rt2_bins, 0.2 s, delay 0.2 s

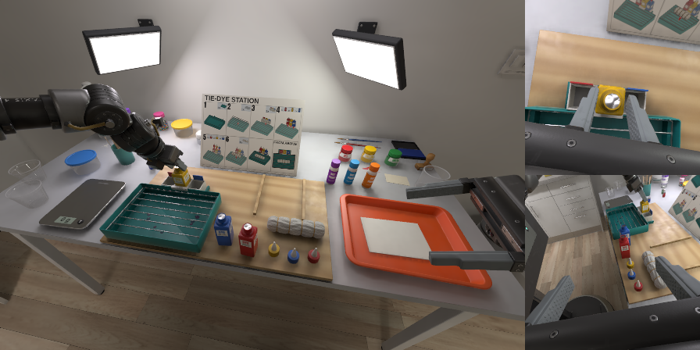R 355 -219 301, 13 90 -42, 99 -13 3, 110. L 644 352 135, 49 -8 -87, -17 -99 -1, 37. Camera 135 9 560, 76 8 -65, 11 -99 0

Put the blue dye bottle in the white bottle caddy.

0 128 128 128 128 128 128 0 112 112 132 128 130 140 168
